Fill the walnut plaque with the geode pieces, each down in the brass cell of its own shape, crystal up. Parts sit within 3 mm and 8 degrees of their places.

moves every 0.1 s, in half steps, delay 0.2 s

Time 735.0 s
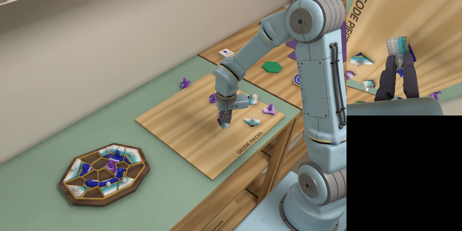C542 R541694456501600500402501480012e580579421

R378500467500436500500
R378500467499436502500
R378500467497434501500
R382500468500436500500
R380502468500436500500
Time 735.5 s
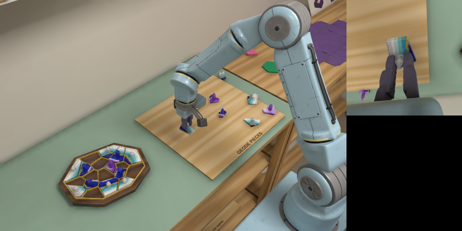C542 R508693447501600499432500426012e566586425

R378500467499434502500
R380500470499436502500
R380500468499436502500
R378500467499436502500
R380500468499436502500
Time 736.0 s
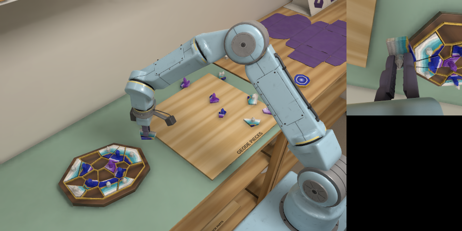C542 R474693439501600499488499401012e546599429

R390502471500440500500
R393504472500444500500
R404508473499450502500
R417512477499456502500
R439514487499468502500
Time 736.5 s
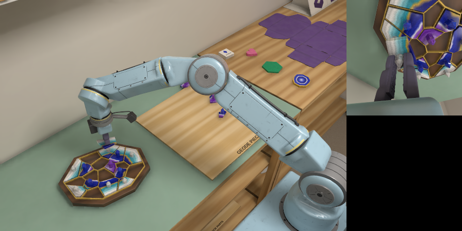C542 R444694430501600499544498410012e524619424

R461514492499478502500
R482508496
hold
R499498502500500500500
hold
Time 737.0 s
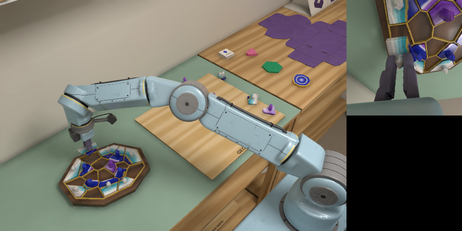C542 R432697427501600498563498422012e512635416

hold
R501512498502502501500
R499524497
R498534499501502503500
R498538499
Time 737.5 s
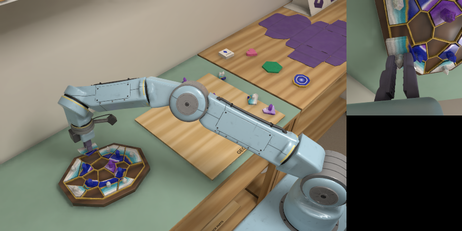C542 R432699427500600499562499422012e512635416

R500536500
R500530500
R500520500
R500512500
R500508500
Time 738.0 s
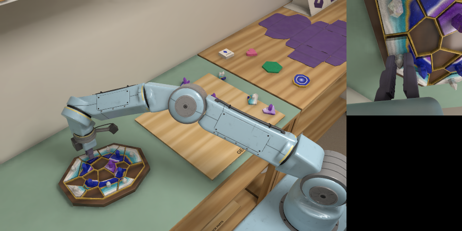C542 R431708426499600499562500421012e511639417

R500508500500500500510
R501502498500500500506
hold
hold
hold
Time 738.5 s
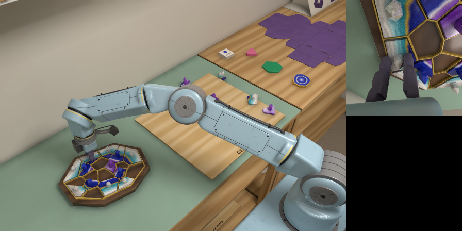C542 R432709426499600499562500421018e511639417

hold
R500488500e503498505
R503474499
R503460499
R504450499
R515452507500504500500
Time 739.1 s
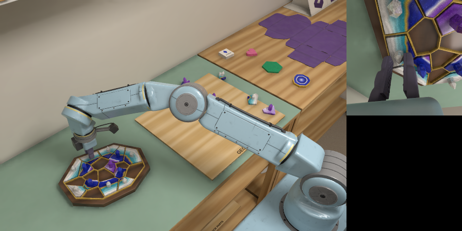C542 R432705426499600499562500421018e512638418

R532462517500510500506
R558478529500516500500
R579492540500522500500
R599498551500528500500
R612500557499532497500e585434555
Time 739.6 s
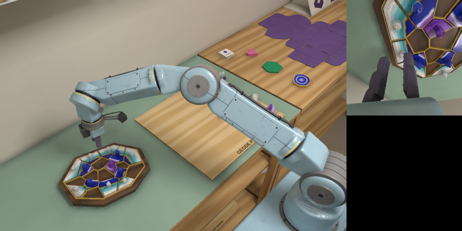C542 R441696431499600500554500416024e519626422

R616500558499532497500
R617502561500534500500
R619500560500534500500
R619500560500534500500
R618500559501534498500
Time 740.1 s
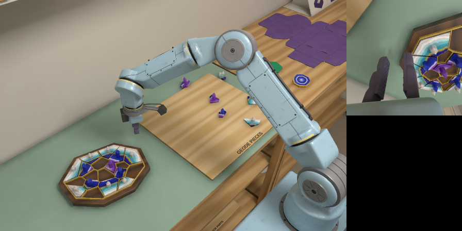C542 R472696447499600500526500403024e542608435

R621500562499534497500e582464518
R615500560498532499500e579472517
R615500560500534500500e575472509
R616500558501534498500e572474506
R619504560501534498500
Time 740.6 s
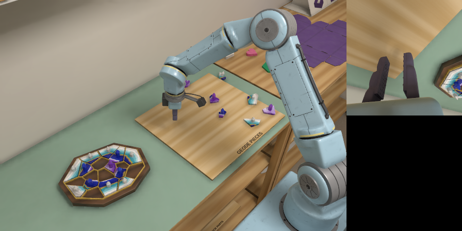C542 R505696463499600500494500400024e565596440

R618510559500534500500
R612516557500532500500
R595520550500528500500
R579520540500522500500
R557516527501516498500
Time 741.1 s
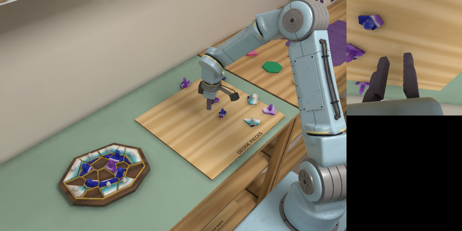C542 R536698479500600500462500407024e583591442

R532512517501510498500
R512508508
hold
R500500500
hold
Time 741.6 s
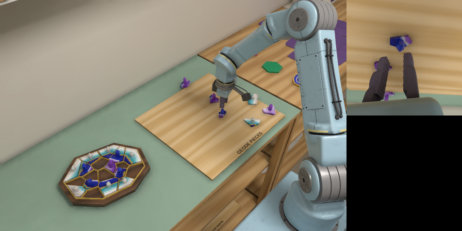C542 R547702485500600500453500412024e589592444

R500500500
R498508499497500501500
R499518497
R501526498
R501530498
R500530500
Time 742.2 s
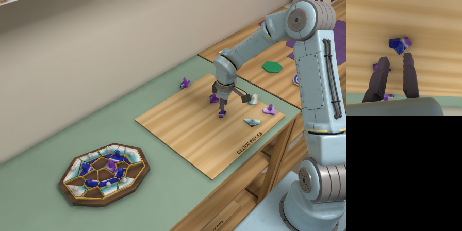C542 R547704484500600499453499412024e588593445

R500526500
R499516502
R501510503500500500483
hold
R501502503
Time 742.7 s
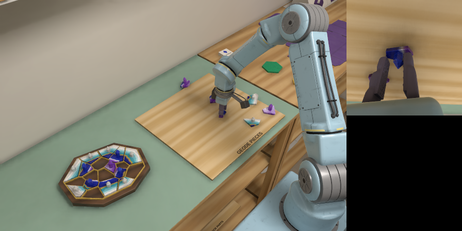C542 R547711485500600499453499412024e586597449

hold
hold
hold
R500486500
R498472499500502500500
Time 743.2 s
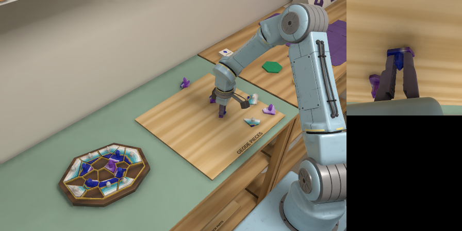C542 R547711485500600499453499412012e586597449

R495456496
R488444492500504500500
R473440479500510500500e500470466
R452446466500518500500
R432462451498524499500
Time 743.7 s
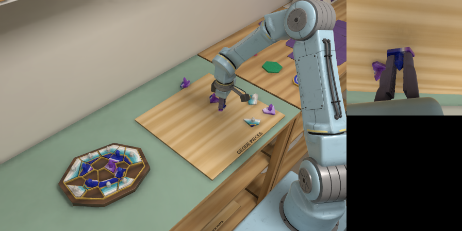C542 R545700484500600499450499413012e588593444

R417478439498530499500
R408492434500534500500
R403498431500536500500
R401500430500536500500
R401500430500534500500
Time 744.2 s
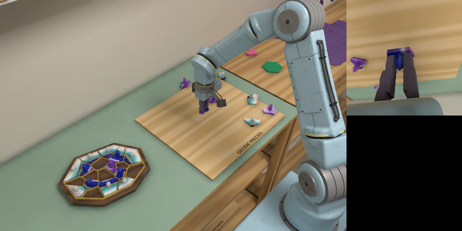C542 R524693468500600499429499430012e577587435

R401500430499536502500
R401500430499536502500e436514471
R401500430500536500500e434518470
R399500428500536500500e431522465
R399500428500536500500e430524463
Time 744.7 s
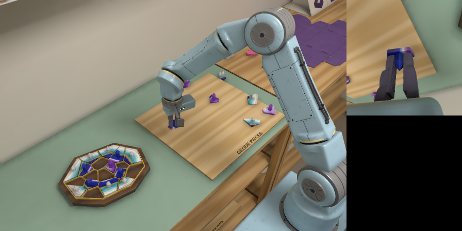C542 R497693449499600499409499458012e558590426

R403500431499536502500
R403502431499536502500
R406504434500534500500
R421510445500528500500
R437514454499522502500
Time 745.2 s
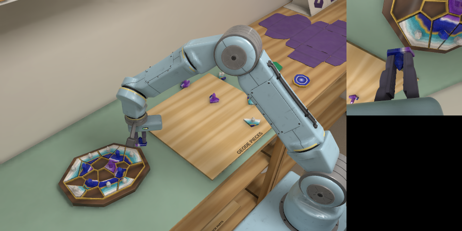C542 R470693429500600499400500491012e539597415

R457514469499516502500
R474510483500510500500
R490506493
hold
hold
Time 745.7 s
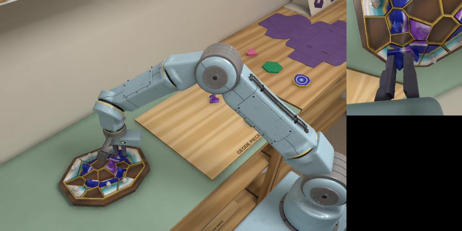C542 R457697420500600499400500508012e527604408

R500500500
R500502500
R499512502
R499524502
R499534502
R500536500
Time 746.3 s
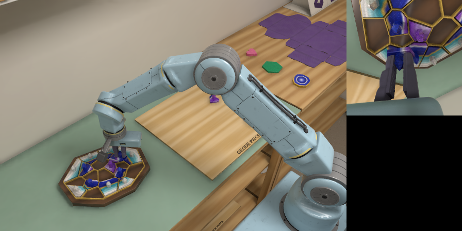C542 R457698420500600499400500507012e527605408

R500534500
R498528499
R500518500
R500512500
R500508500
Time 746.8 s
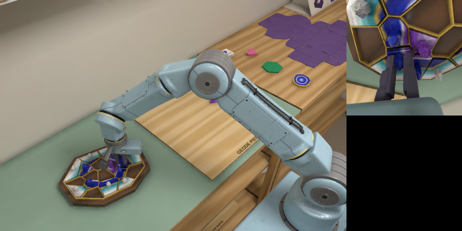C542 R456707420500600499400500507012e524609409

R500506500500500500510
R500504500500500500506
R499502502
R497500501
hold
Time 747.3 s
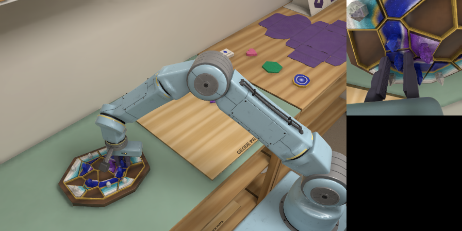C542 R456709420500600499400500507020e523610410

hold
R500486500
R498472499
R498460499
R501452503e518480502
R511452512
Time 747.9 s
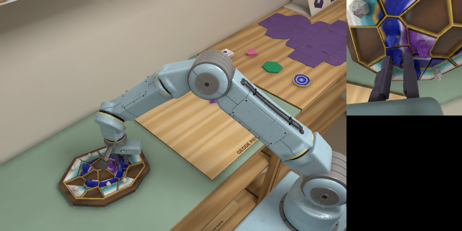C542 R456706420500600499400500507018e524609409

R524464524500498500506
R541480543
R557494558
R570500575500498500500
R581500587
